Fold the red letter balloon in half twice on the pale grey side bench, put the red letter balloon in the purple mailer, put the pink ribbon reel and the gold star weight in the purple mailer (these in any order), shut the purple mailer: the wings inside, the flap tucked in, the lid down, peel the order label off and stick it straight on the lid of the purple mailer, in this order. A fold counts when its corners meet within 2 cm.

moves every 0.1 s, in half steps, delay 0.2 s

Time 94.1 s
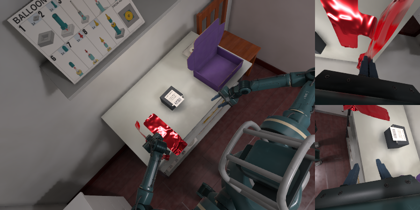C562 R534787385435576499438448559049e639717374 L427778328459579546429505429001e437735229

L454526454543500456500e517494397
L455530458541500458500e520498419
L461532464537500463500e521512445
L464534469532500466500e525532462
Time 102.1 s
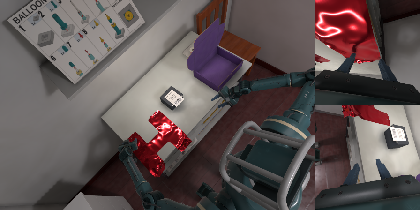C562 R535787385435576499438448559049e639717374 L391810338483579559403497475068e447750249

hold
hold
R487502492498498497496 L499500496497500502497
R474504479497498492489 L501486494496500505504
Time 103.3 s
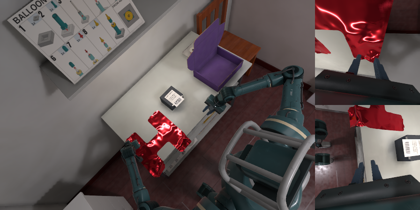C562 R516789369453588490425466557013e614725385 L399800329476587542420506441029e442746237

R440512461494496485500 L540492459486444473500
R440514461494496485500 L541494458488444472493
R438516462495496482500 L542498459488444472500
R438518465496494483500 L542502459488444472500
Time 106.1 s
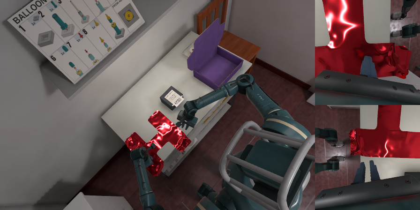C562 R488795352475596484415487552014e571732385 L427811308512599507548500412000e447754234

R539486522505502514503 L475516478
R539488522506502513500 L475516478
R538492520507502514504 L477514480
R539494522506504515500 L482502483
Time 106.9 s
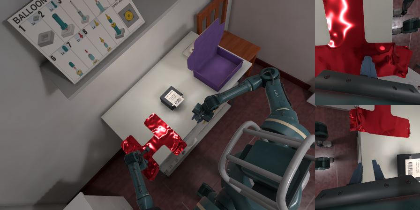C562 R504791362454589493423464553028e600729388 L420808303512599507547501412000e445752230

R541500521507504514503 L459466475539516515524e500486411
R541500521508504516500 L455478470550522517500e511490396
R540500519507502517504 L457482471554522519514
R541500521507502517500 L462492473554522519500
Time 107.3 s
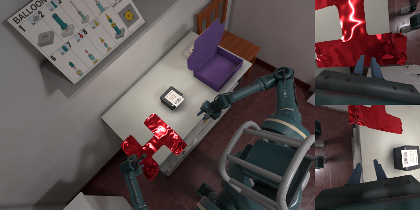C562 R513790366444583499429453552035e615728385 L412800298505595531536528411026e445749214

R541500521506504515503 L468502474556522518509
R539500522506504515500 L470510474555522521500
R538500520507502517504 L472516476555522521507
R541500521507502517500 L475522478555522521500
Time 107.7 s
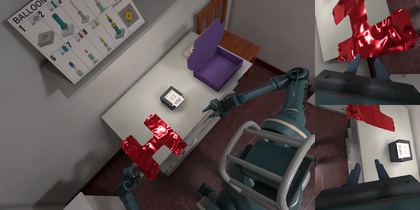C562 R521790371434575504437442551042e628724380 L405799292500575566515565425043e451749197

R541498521506502515500 L482526483555522521500
R533498516506502513500 L492536491553522522500
R523500513504502509504 L500544500552522523500
R519500511503502508500 L506542506544518519500
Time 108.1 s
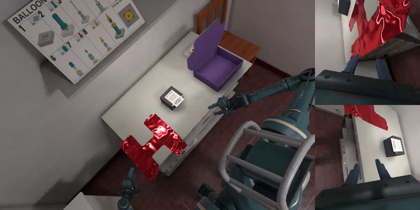C562 R530790375426567508445433549046e637719374 L402805288504544590493590456050e460762199

R519500511503502508500 L506532508533514514500
R512500507 L503516505
L502506503504502502500
R500500500
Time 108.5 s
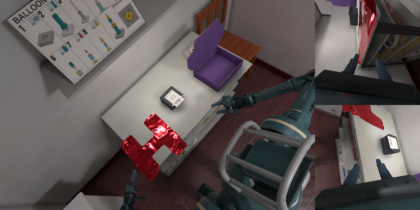C562 R533790377423563510449430549050e640717372 L403812289510522597481596480050e462770212

hold
L499500503498500501497
L502500521
L505500540
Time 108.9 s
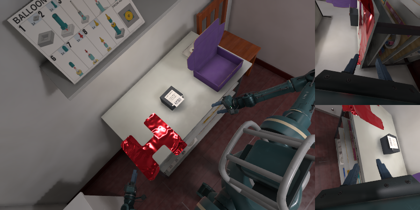C562 R533790377423563510449430549050e640717372 L403812289510522597481596480047e462770212

L506500552
L504498553500500500495
L506500552
L505500547
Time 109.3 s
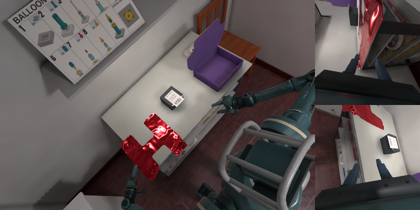C562 R533790377423563510448430549050e640717372 L404812299510522597481596480042e462771218

L503500529
hold
hold
L502500499500500500490
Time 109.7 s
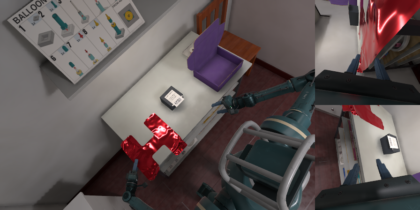C562 R533790377423563510448430549050e640717372 L404812306510522597481596480042e461771222

hold
hold
hold
L499500498500500500489
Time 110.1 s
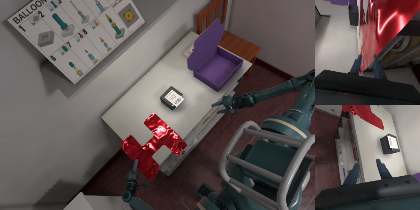C562 R533790377423563510448430549050e640717372 L405812306510522597481596480032e462771222

L500498500
hold
hold
hold
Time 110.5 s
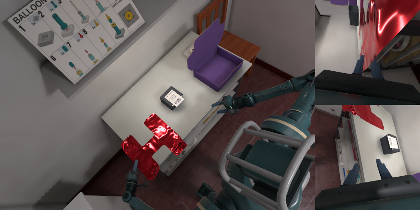C562 R533790377423563510448430549050e640717372 L405812306510522597481596480021e462771221

L500500500500500500490
L500498500
hold
hold
L500498500500500500489
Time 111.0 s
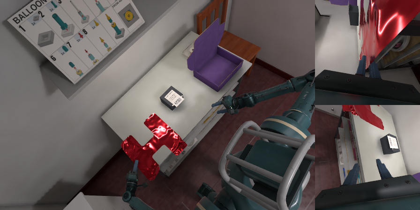C562 R533790377423563510448430549050e640717372 L404811306510522597481596480011e462771221

hold
hold
hold
hold
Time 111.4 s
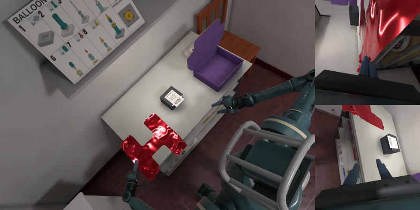C562 R533790377423563510448430549050e640717372 L404811306510522597481596480001e462771221

hold
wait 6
L501488502496500505500
L505474504492500510500
L506458506486500515500
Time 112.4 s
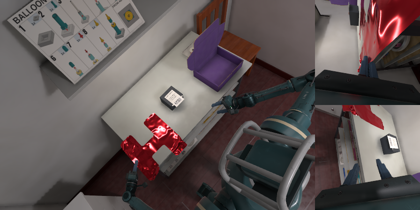C562 R533790377423563510448430549050e640717372 L405811306510522597480596480001e462771220

L510448508481500518500e487474441
L513440513475502524500
L521440517471502529500
L527440525468500534500
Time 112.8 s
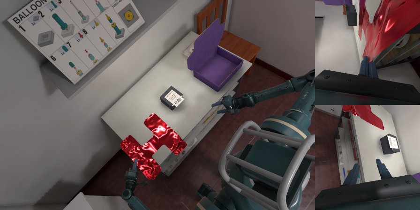C562 R533790377423563510448430549050e640717372 L406802307506535593469590468001e459766209

L535438530464500539500
L540442534460502541500
L542450537459502542500
L542458541457500544500
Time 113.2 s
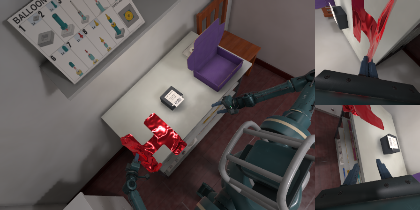C562 R533790377423563510449429549050e640717372 L412789313494558581448568448001e451753203

L542464544457500544500
L544470547458500545500
L548476550458500545500
L551486550458498545500
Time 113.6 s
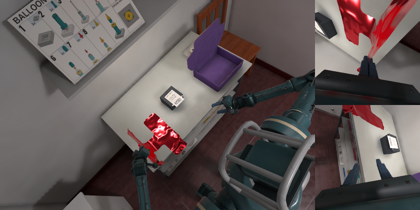C562 R533790377423563510448430549050e640717372 L421780322474576560432529433001e445751219

L551494550458498545500
L552504552460500541500
L553512553461500539500
L552522552463500537500
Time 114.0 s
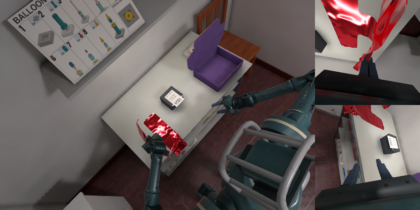C562 R533790377423563510448430549050e640717372 L432777333448578535430485430001e447752245

L552528549465500538500
L547536545467500537500
L544544543468500534500
L537548537475502527500
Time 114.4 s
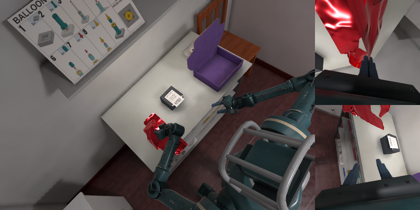C562 R533790377423563510448430549050e640717372 L443782344428568515439449439001e457751269

L532550529482502517500
L525554522490500510500
L522554519493500507500
L517552515
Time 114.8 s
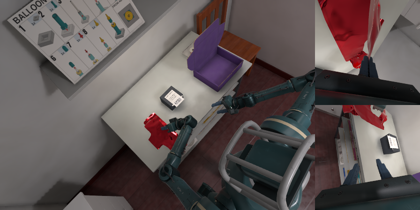C562 R533790377423563510448430549050e640717372 L450792351417556504450429450001e470753281

L513546513
L508542509e521506510
L507538507502500496500
L505522504
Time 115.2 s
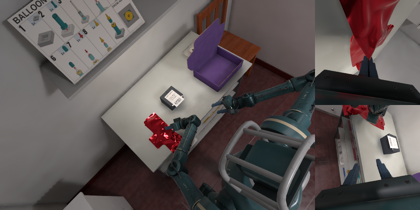C562 R533790377423563510448430549050e640717372 L453803354416554503452427451001e477756284

hold
L501500502500502500500
hold
L500500500
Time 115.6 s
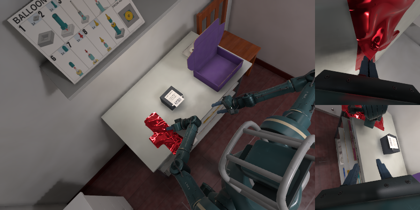C562 R533790377423563510448429549050e640717372 L454807355417555503451428451001e478756284

hold
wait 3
L495482496502500499500
L493464493503500498500
L489454491
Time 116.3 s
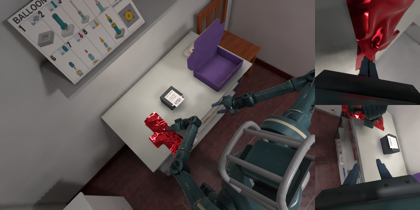C562 R533790377423563510448430549050e640717372 L454807355417555504450428451001e477756284

L489454491502500499500
L487456487501498497500
L484456484
L483456485500500500500
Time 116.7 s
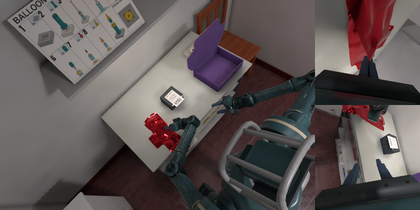C562 R533790377423563510449430549050e640717372 L452797353418556505449430450001e470754281

L484460484
L488474489
L495490496
hold
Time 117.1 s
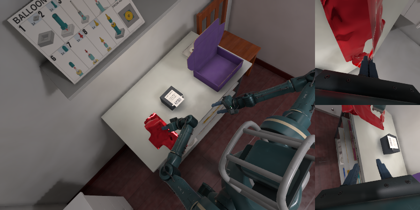C562 R533790377423563510448430549050e640717372 L449788350418557505449431449001e465752278

hold
hold
hold
hold
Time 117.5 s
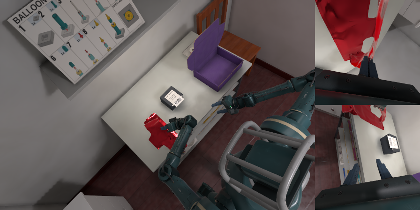C562 R533790377423563510448430549050e640717372 L449788350418557505449430449001e465751278

hold
hold
hold
hold
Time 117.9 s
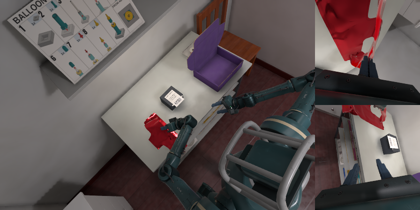C562 R533790377423563510448430549050e640717372 L449788350418557505449430449001e465752278

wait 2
L495496496507500493500
L492490491516500484500e472496473
L484484484524500474500
L480480482529500468500
L478480479532500466500
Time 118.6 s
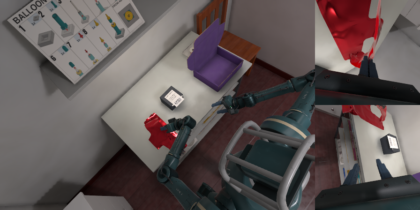C562 R533790377423563510449430549050e640717372 L448787348422562510444439444001e460751272

L475478478534498465500
L474480476534498465500
L473480475534500465500
L472482473534500465500
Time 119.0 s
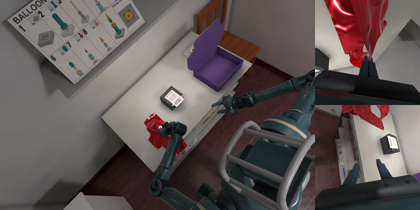C562 R533790377423563510448430549050e640717372 L443782344439575526433469433001e452754257

L471484471534500465500e477506412
L467486469534500465500
L467486469532500466500
L472488473527500472500
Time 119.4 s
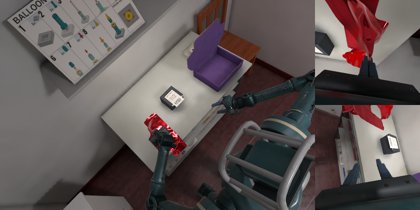C562 R533790377423563510448430549050e640717372 L437779338459579546429505429001e448755239

L480490482521500481500
L489496491510500490500
hold
hold
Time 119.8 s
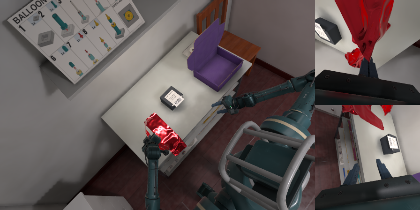C562 R533790377423563510449429549050e640717372 L432776333473575560433530433001e447756227

L500500500500500500500
hold
hold
hold
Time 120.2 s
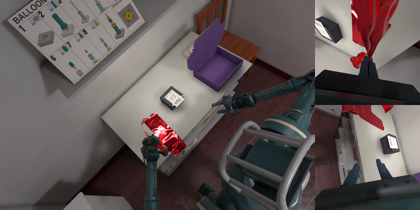C562 R533790377423563510448430549050e640717372 L431776333474575561433530433001e447756227

hold
hold
hold
hold
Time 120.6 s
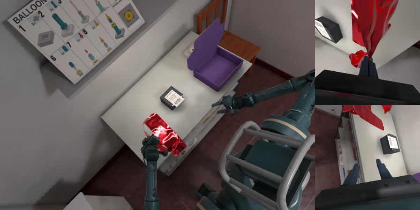C562 R533790377423563510448430549050e640717372 L431776333473575561433530433001e447756227

hold
hold
hold
hold
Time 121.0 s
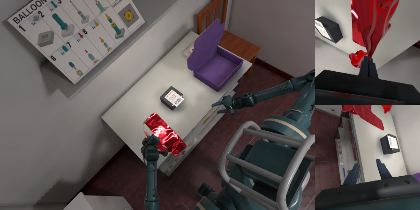C562 R533790377423563510448430549050e640717372 L431776333473575561433530433001e447756227

hold
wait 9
R497498499501500502500
R487494499502498506500
R473486496502494511500
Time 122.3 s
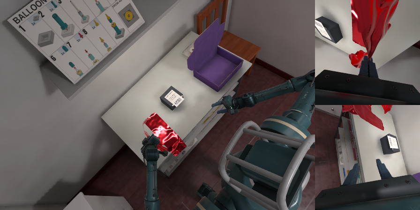C562 R533790377423563510449429549050e640717372 L431776333473575561433530433001e447756227

R458478495503488515500
R444468492502484521500
R432458485502480525500
R423452475502476528500
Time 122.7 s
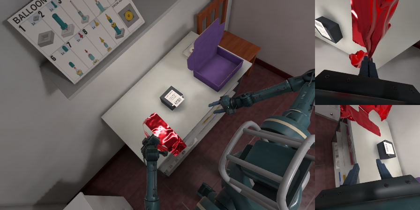C562 R525785375416554505453423544050e637720374 L431776333473575561433530433001e447756227

R416444465503468529500
R416442455504462531500e447530526
R419440444504458531500e442534525
R421444426504450527500e430538525
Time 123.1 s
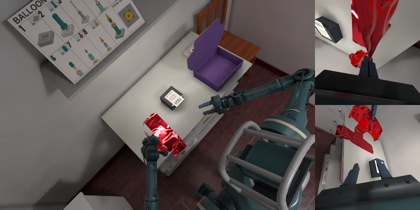C562 R508774369407535487462413533050e628725379 L431776333473575561433530433001e447756227

R427448421506446520500e425534524
R438460419509446513500e420534521
R448474419513446505500e415532517
R453486423519448499500e410528513
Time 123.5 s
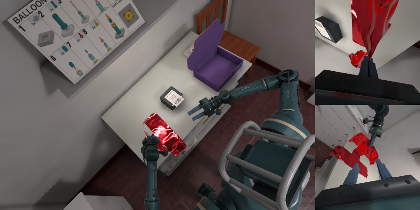C562 R493764352415522453467407516050e612733384 L431776333473575561433530433001e447756227

R456500435523452492500e406522508
R460514448528458484500e400518502
R459522465533466478500e401512497
R458526480538476474500e400510491
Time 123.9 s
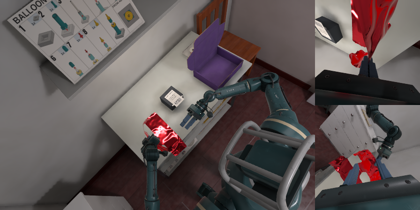C562 R483763338438536431461409488050e592738386 L431776333473575561433530433001e447756227

R453524495541486472500e402502487
R450522508544496468500e403498481
R450514519544506468500e408496475
R451508528543514471500e412496470
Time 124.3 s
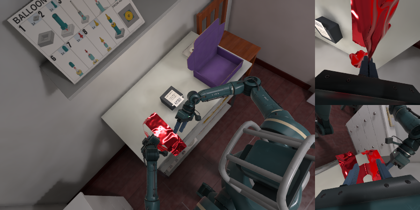C562 R474768336457566439447426458050e571739383 L431776333473575560433530433001e447756227

R452500533541522475500e421492469
R456492532539526479500e427490467
R462484533535528481500e434488467
R467480530532532483500e438488465
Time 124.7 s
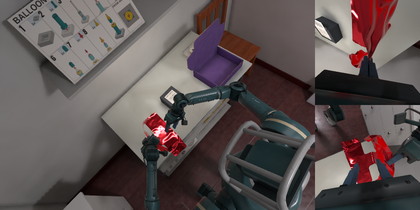C562 R464769342465588467429453449050e554738376 L431776333473575561433530433001e447756227

R474476525530532487500e446488467
R480476521525528490500e457488471
R485478517520524491500e466490475
R488482515515522494500e470492477
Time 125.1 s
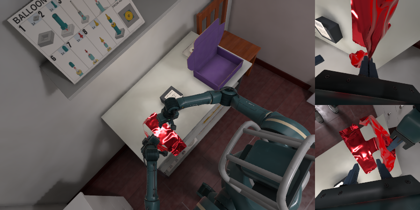C562 R458764348471595494414471458050e542735369 L431776333473575561433530433001e447756227

R492484510512518497500e479494483
R496490505508512497500e488496489
R498494501504506499500
hold
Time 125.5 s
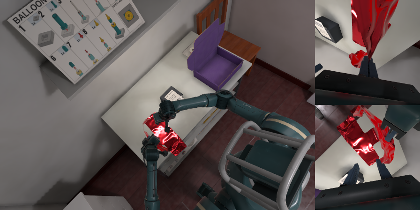C562 R456761350474596507408478467050e538734365 L431776333473575561433530433001e447756227

hold
hold
hold
hold
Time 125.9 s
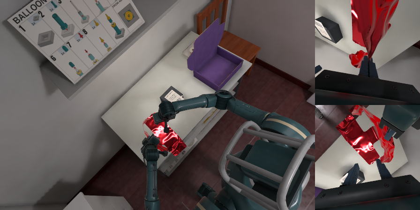C562 R456760350474596508408478468050e538733365 L431776333473575561433530433001e447756227

hold
hold
L503502501 B501501500
L507502500 B502502500
L512500499 B504503500
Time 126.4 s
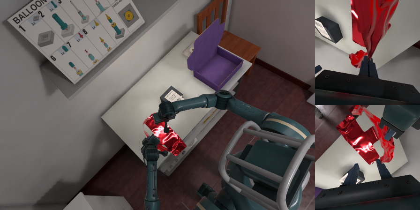C562 R456760350474596508408478468050e537733365 L431776333473575561433530433001e447756227

L515500497 B506505500
L521500498 B508506500
L522502497 B509507500
L525500498 B510508500
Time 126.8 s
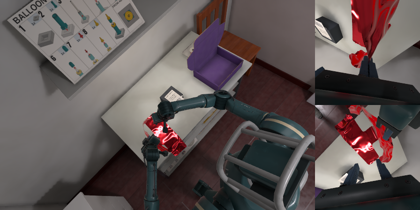C562 R453760350474596508408478468050e534733365 L432776332473575561432530433001e445757227

L528500498 B511509500
L529500497 B512510500
L531500496 B512510500
L532500498 B513510500
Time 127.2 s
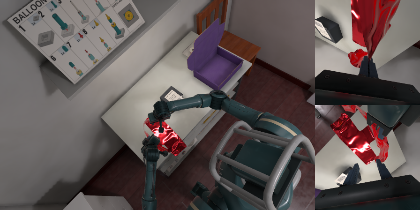C562 R448760351474596508408478468050e529733366 L432776333473575561433530433001e440758228

R500500500 L532500498 B512510500
L530500499 B512509500
L529500497 B511509500
L527500496 B510508500
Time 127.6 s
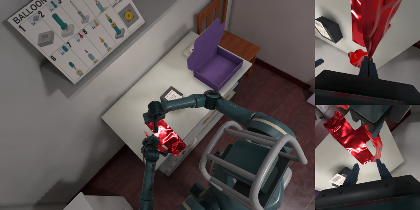C562 R441761351474596508408478468050e522733366 L431776333473575561433530433001e434760230

L522500497 B509508500
L519500497 B508506500
L516500499 B506505500
L512500499 B504503500
